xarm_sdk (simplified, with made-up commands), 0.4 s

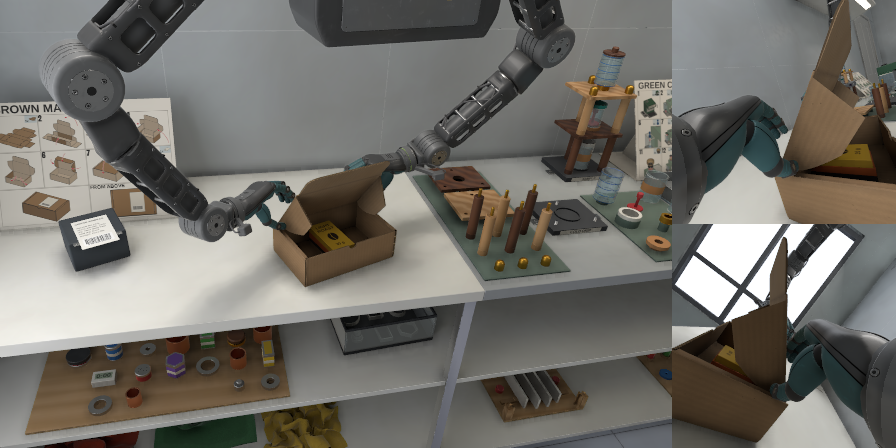R 141 -36 108, 0 62 -78, -4 78 62, 46, tips 15 17 124, 20 76 125, 4 79 126, -12 79 122. L 120 151 109, 18 -68 -71, -59 50 -64, 48, tips 15 -16 124, 21 -79 125, 4 -79 125, -12 -80 122. Base. Camera -872 456 762, 77 -33 -55, -37 -93 5
right.set_servo_cartesian([141.1, -36.2, 108.5, 141.6, 1.8, -178.2])
right.set_gripper_position(405)
right.move_thumb(15.1, 17.2, 123.7)
right.move_index(20.0, 76.5, 125.1)
right.move_middle(3.7, 79.2, 125.7)
right.move_ring(-12.4, 79.3, 122.1)
left.set_servo_cartesian([120.3, 150.5, 108.8, -138.1, -18.0, -146.3])
left.set_gripper_position(426)
left.move_thumb(15.4, -16.1, 124.1)
left.move_index(21.1, -79.4, 125.4)
left.move_middle(4.3, -79.1, 125.1)
left.move_ring(-12.2, -79.8, 121.7)
base.move(0.0, 0.0, 0.0)

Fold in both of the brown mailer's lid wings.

right.set_servo_cartesian([132.2, -35.7, 101.3, 147.8, 8.6, -169.3])
right.set_gripper_position(540)
right.move_thumb(6.0, 2.6, 123.6)
right.move_index(23.5, 79.5, 125.6)
right.move_ring(-12.3, 79.0, 122.1)
left.set_servo_cartesian([120.7, 150.7, 106.0, -138.0, -17.9, -146.2])
left.set_gripper_position(505)
left.move_thumb(10.5, -7.7, 124.1)
left.move_ring(-12.2, -79.9, 121.7)
base.move(0.0, 0.1, 0.0)
